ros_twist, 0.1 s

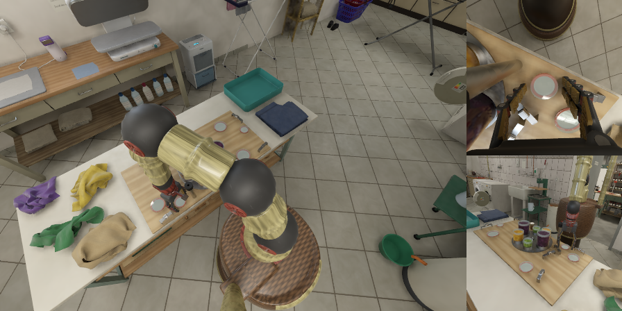R 445 203 38, 0 -1 -100, -50 87 0, 82. Camera 33 154 1003, 42 -31 -85, -59 -80 0

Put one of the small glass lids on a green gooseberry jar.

twist: {linear: {x: 0.000, y: 0.000, z: 0.000}, angular: {x: 0.00, y: 0.00, z: 0.00}}
gripper: {position: 0.052}
